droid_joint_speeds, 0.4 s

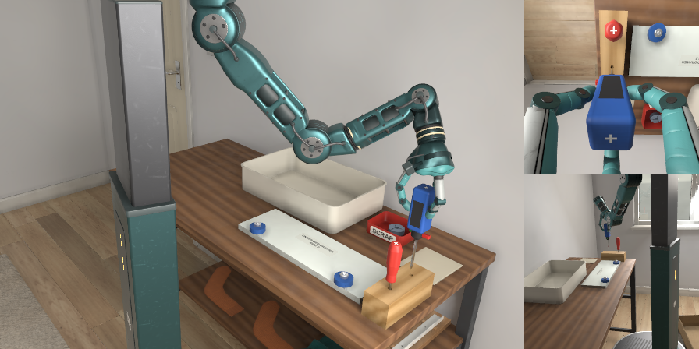R joints 33 36 88 -38 -103 -125, 483 -326 1039, -1 -1 -100, 23 97 -1, 39, tips 0 -30 151, 26 15 151, -21 12 152. Torso joints 783. Base. Camera -271 -1046 1548, 39 83 -41, 90 -43 1

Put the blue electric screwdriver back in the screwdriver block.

[0.01, -0.07, -0.05, 0.04, 0.11, 0.08, 0.84, 0.000, 0.000, 0.000, 0.000, 0.000, 0.000, 0.000, 0.000, 0.000, 0.000, 0.000, 0.000, 0.000]
